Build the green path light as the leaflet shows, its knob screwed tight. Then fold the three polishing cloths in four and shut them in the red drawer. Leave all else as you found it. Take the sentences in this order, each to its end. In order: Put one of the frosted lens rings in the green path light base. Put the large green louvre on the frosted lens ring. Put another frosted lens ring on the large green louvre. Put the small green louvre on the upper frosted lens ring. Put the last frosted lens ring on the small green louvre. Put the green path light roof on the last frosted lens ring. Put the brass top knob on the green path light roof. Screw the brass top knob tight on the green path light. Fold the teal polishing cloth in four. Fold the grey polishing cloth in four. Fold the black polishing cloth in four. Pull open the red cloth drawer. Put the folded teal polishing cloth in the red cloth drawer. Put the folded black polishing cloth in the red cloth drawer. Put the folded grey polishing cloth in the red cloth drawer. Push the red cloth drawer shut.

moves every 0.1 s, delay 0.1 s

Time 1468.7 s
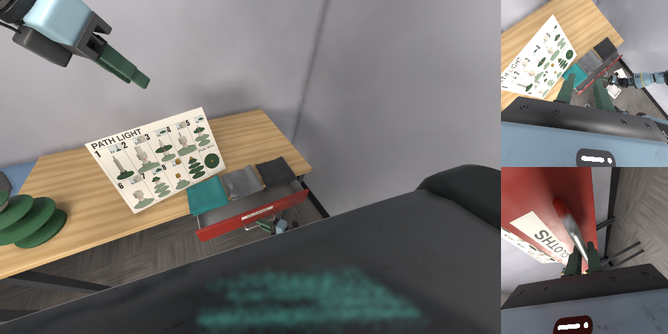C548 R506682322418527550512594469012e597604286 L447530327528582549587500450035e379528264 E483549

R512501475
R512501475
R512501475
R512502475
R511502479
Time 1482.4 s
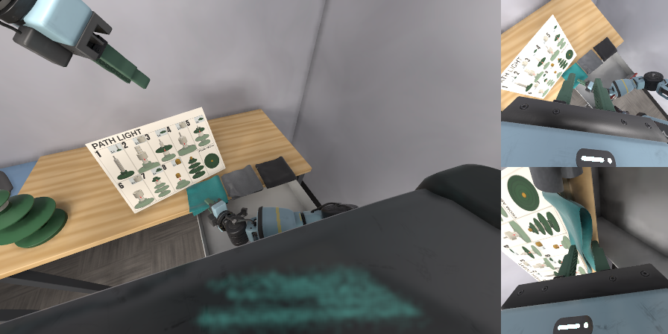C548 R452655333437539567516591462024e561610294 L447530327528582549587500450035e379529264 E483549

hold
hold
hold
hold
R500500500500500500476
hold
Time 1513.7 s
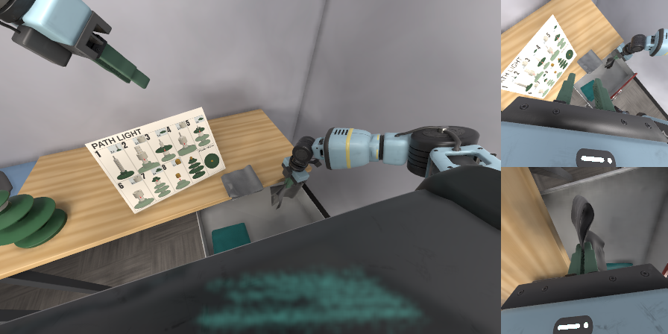C548 R537653353488599498539503408003e600562313 L447530327528582549587500450035e379528264 E483549

hold
hold
hold
hold
hold
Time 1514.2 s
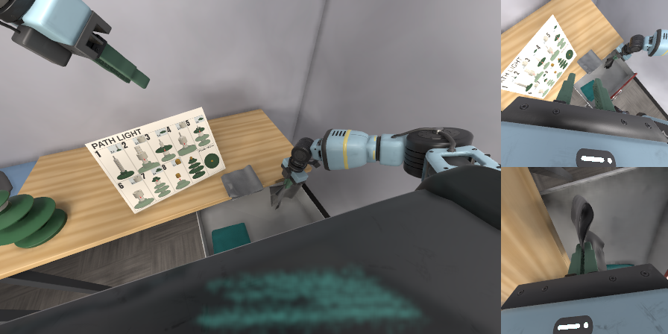C548 R537653353488599499539504408003e599563314 L447530327528582549587500450035e379528264 E483549

hold
hold
hold
hold
hold
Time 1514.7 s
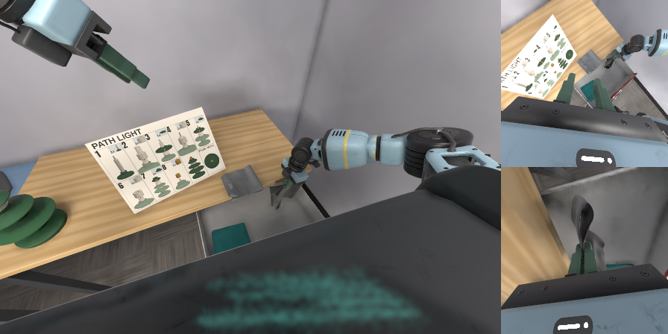C548 R537653353488599499539504408003e599563314 L447530327528582549587500450035e379528264 E483549

hold
hold
hold
hold
R500501501497500498500
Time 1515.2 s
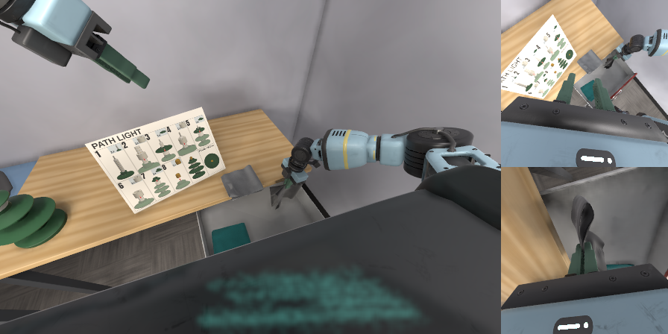C548 R537653353488599499539504408003e599563314 L447530327528582549587500450035e379528264 E483549

R499501502494501497500
R499500503492501497500
R499500503492500497500e484499508
R499501503492500497500
R499500502493500497500
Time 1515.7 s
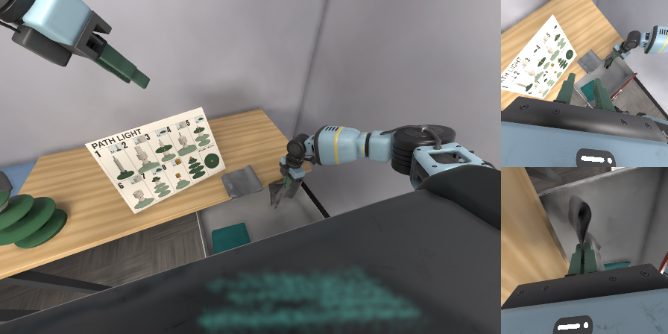C548 R537654355493599485539489408003e592563317 L447530327528582549587500450035e379528264 E483549

hold
R500500500499500499500
hold
hold
hold
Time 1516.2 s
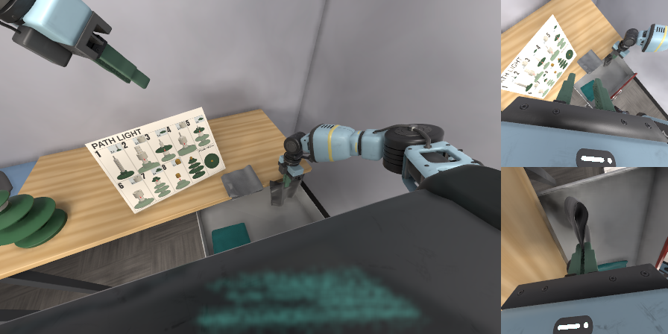C548 R537654355495598482538485409003e590564318 L447530327528582549587500450035e379528264 E483549

hold
hold
hold
hold
hold
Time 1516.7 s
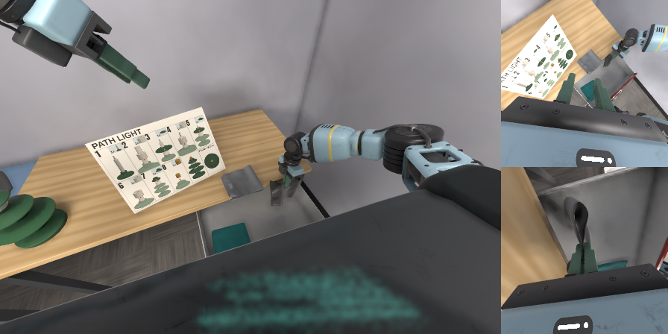C548 R537654355495598482538485409003e590564318 L447530327528582549587500450035e379528264 E483549

hold
hold
hold
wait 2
R501502499
R501504498
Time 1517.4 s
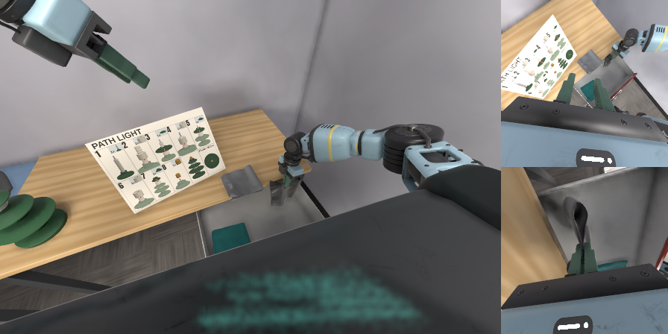C548 R537654355495598482538485409003e590564318 L447530327528582549587500450035e379528264 E483549

R502505498500500501500
R502504497
R503504495
R503505492
R504506491501500500500
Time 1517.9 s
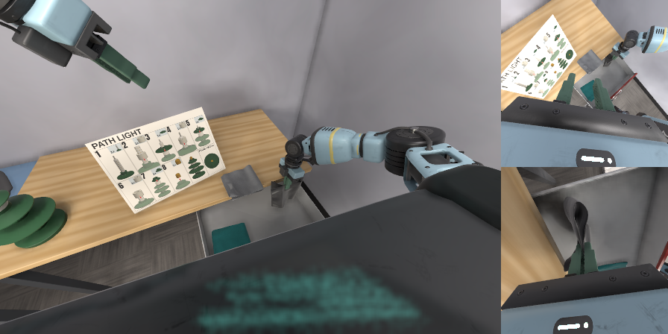C548 R538657353494598482539486409003e592565317 L447530327528582549587500450035e379528264 E483549

R504505491
R504505491
R504505490500500501500
R504506490501500501500
R504506490
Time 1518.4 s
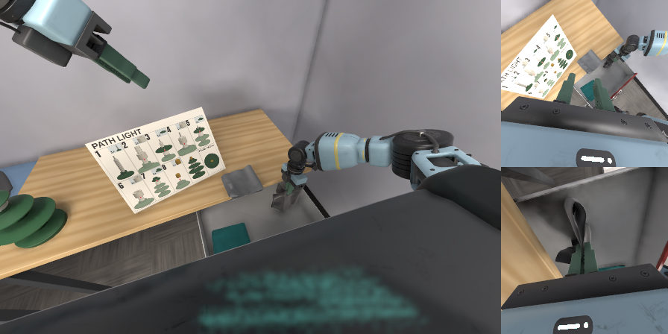C548 R540659348493598484539488409003e596566314 L447530327528582549587500450035e379528264 E483549

R505507490501500500500
R505507490
R504507490
R504506491501500500500
R504506490
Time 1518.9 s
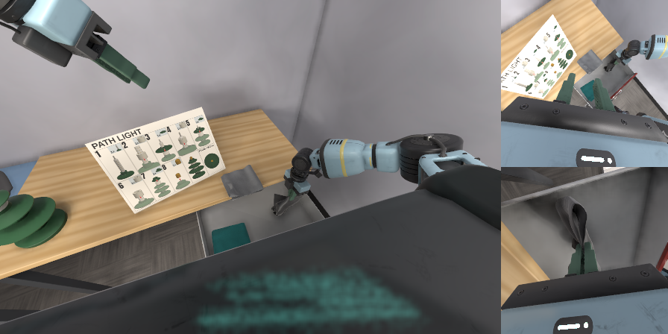C548 R542663342493599486539489408003e600567312 L447530327528582549587500450035e379528264 E483549

R504507490501500501500
R504508490
R504508491501500501500e504499497
R504508491
R504508491502500500500
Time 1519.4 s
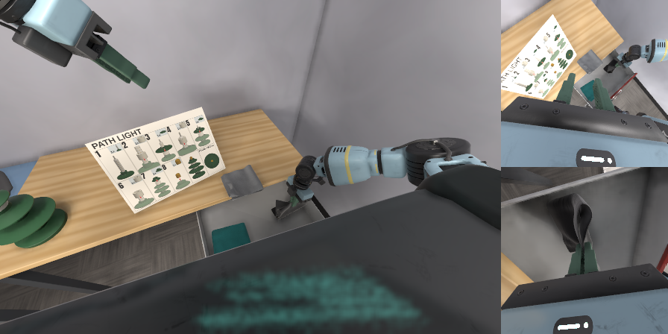C548 R544667337491599488539492408003e602567310 L447530327528582549587500450035e379528264 E483549

R504509490502500500500
R504508491
R504508491501500501500
R504509491502500501500
R504510492502500501500
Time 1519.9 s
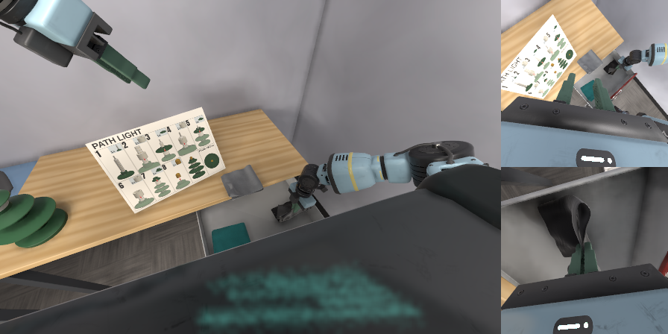C548 R547672332490599491539495408003e605569308 L447530327528582549587500450035e379529264 E483549

R503511493503500501500
R503510493503500501500
R503510493503500501500
R503511493503500501500
R503511493503500502500
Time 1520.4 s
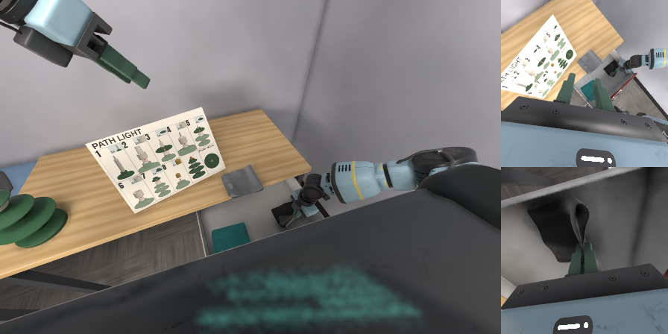C548 R548678328488599496539501408003e607572305 L447530327528582549587500450035e379529264 E483549

R503510493504500502500
R503509494505500502500
R502510494504500502500
R502509495504500502500
R501505497
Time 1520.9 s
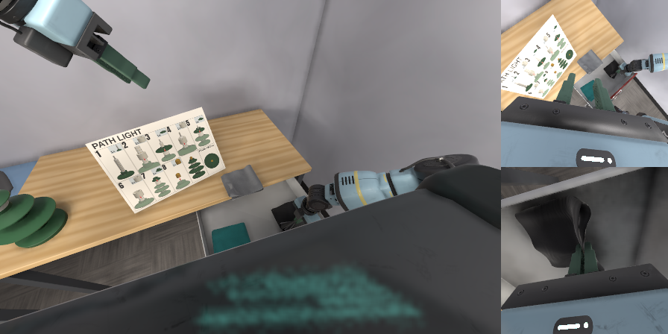C548 R549683325485599503539509408003e609574302 L447530327528582549587500450035e379529264 E483549

hold
R500500500
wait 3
R501500499500500500510
R501500499500500500511
R501500498
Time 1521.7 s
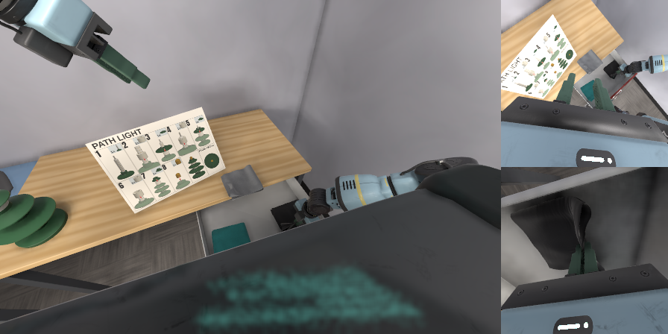C548 R550684324484599505539511408014e610575302 L447530327528582549587500450035e379528264 E483549

R501500498500500499508
hold
R501500499501500500512
R501499499500500500500
R501499499500500500512
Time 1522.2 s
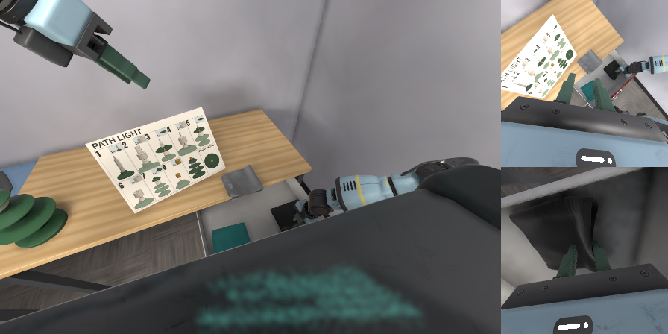C548 R551684323485599506539511408034e610575301 L447530327528582549587500450035e379529264 E483549

R500499500500500500500
R500499500499500500512
hold
R500499500500500500512
R500499499
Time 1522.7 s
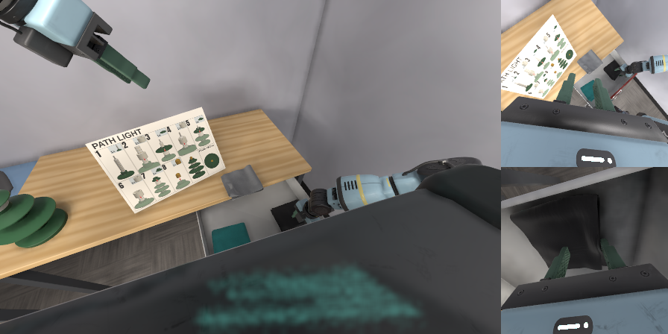C548 R551683323485599505539510408065e610574301 L447530327528582549587500450035e379529264 E483549

R500499499
hold
hold
hold
R499490501500500500497
R497480502500500500496
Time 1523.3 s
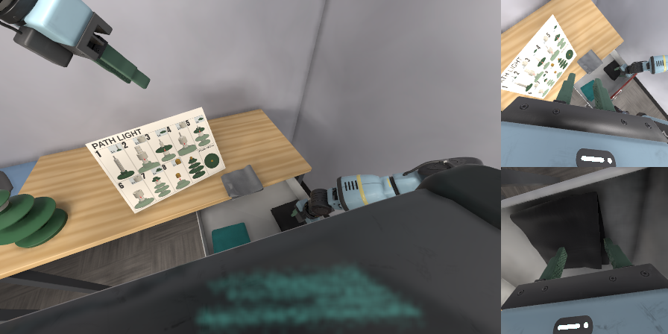C548 R550682323485599505539510408068e611573301 L447530327528582549587500450035e379529264 E483549

R497477503501500500500
R495478502502500501500e506488501
R484478502507500504500
R473478502512499506496
R468477501514499508500
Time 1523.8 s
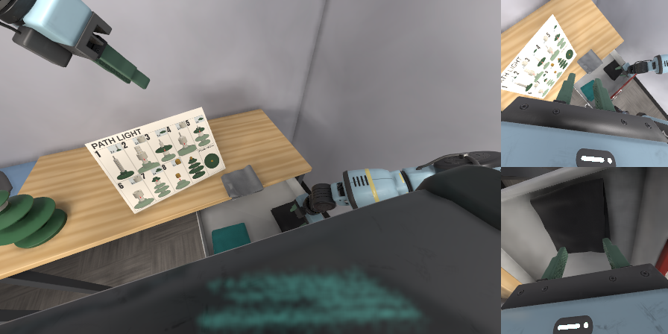C548 R544669324480597515538522410062e614569300 L447530327528582549587500450035e379528264 E483549

R468478501515500508500
R468478501515500508500
R468479502514499508497
R473486505514499507500
R477493507514499507500
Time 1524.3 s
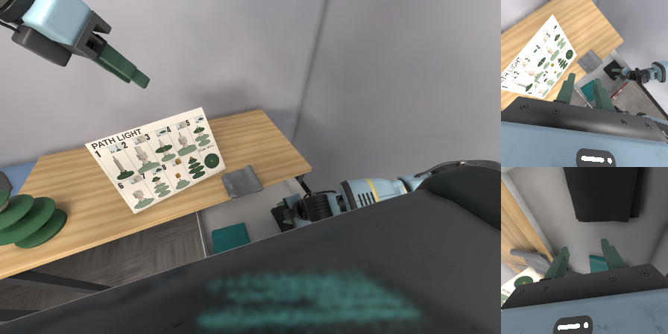C548 R527658325466585540534550420059e614574298 L447530327528582549587500450035e379528264 E483549

R480496507513499506500
R481496508513499506500
R480496508513499506500
R480496508513499506497
R481496507513499506500
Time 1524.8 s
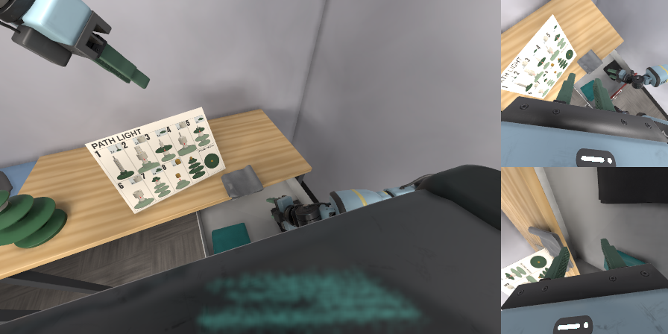C548 R516656329457569558528572436057e609583296 L447530327528582549587500450035e379528264 E483549

R480496507513499506500
R480496507513499506500
R481495507513499507500e487515497
R481495507513499506500
R482496506512499506500
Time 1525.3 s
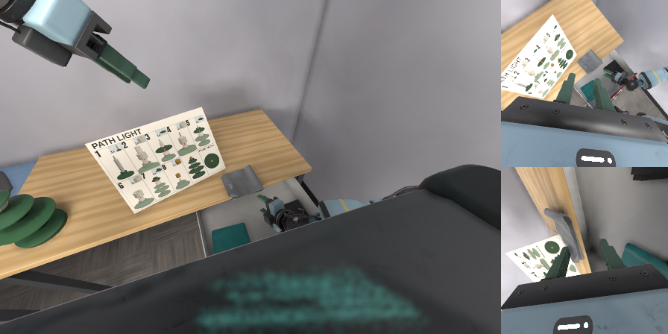C548 R505653334449547572519588456056e602593295 L447530327528582549587500450035e379528264 E483549

R489498503507500504500
R497499501503500501500
hold
hold
R500500500
hold
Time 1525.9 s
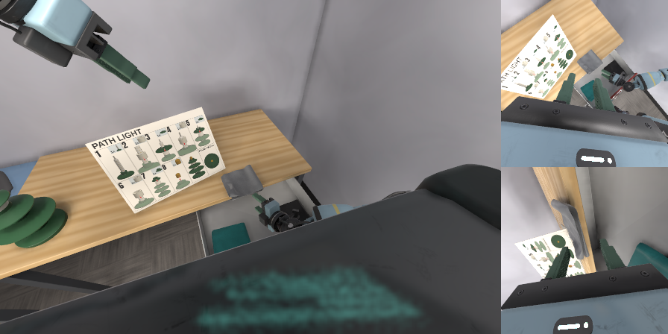C548 R502653335447540575516591462056e600595294 L447530327528582549587500450035e379528264 E483549

R499500501
R494502507
R490505514500500500504
R488506517
R487506516500500501500
R488504515
